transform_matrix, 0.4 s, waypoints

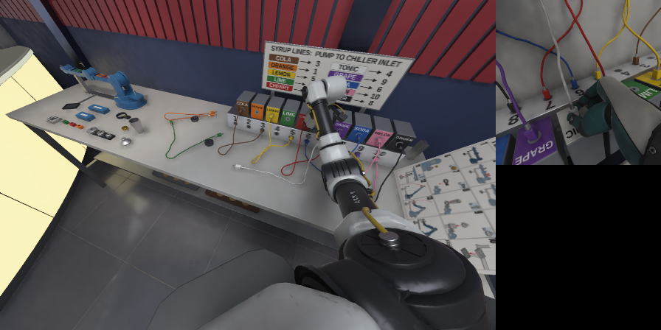R 499 -608 135, 8 -73 -68, 31 67 -68, 2, tips 21 35 123, 16 57 125, 7 46 63, -10 44 55, -22 42 51. Base. Head -25 48. Camera 77 -36 600, 58 -28 -76, -42 -91 1
matrix: -0.948 0.308 0.084 0.499 0.151 0.665 -0.731 -0.608 -0.281 -0.680 -0.677 0.135; gripper: 0.002; thumb: 0.021 0.035 0.123; index: 0.016 0.057 0.125; middle: 0.007 0.046 0.063; ring: -0.010 0.044 0.055; little: -0.022 0.042 0.051
base: 0.000 0.000 0.000
head: -0.436 0.838

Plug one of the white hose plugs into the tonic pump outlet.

matrix: -0.957 0.271 0.100 0.503 0.120 0.687 -0.716 -0.617 -0.263 -0.674 -0.691 0.136; gripper: 0.000; thumb: 0.020 0.067 0.108; index: 0.024 0.023 0.105; middle: 0.007 0.045 0.062
